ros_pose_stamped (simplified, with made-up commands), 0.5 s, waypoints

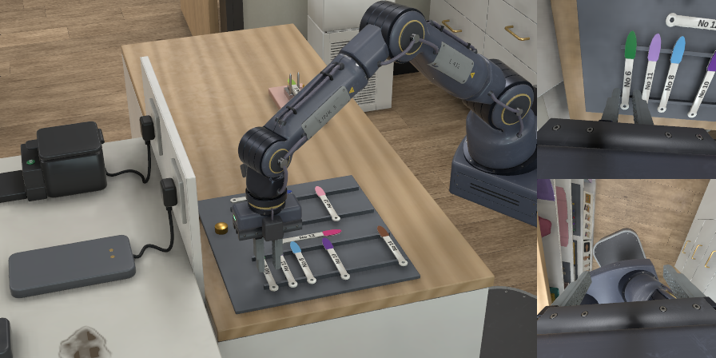R 251 -168 281, 0 0 -100, -31 -95 0, 110. L 185 745 50, 0 0 -100, -54 -84 0, 18. Base. Camera -666 1672 1000, 57 -63 -53, -75 -66 -2
right_pose: {position: {x: 0.2509, y: -0.1683, z: 0.2812}, orientation: {x: -0.988, y: 0.155, z: 0.002, w: 0.001}}
right_gripper: {position: 0.1100}
left_pose: {position: {x: 0.1846, y: 0.7454, z: 0.0497}, orientation: {x: 0.959, y: -0.282, z: 0.000, w: 0.000}}
left_gripper: {position: 0.0182}
base: {forward: 0.0000, left: 0.0000, turn_left: 0.000}

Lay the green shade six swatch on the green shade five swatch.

right_pose: {position: {x: 0.2509, y: -0.1684, z: 0.2812}, orientation: {x: -0.988, y: 0.155, z: 0.002, w: 0.001}}
left_pose: {position: {x: 0.1859, y: 0.7447, z: 0.0280}, orientation: {x: 0.958, y: -0.286, z: 0.000, w: 0.001}}
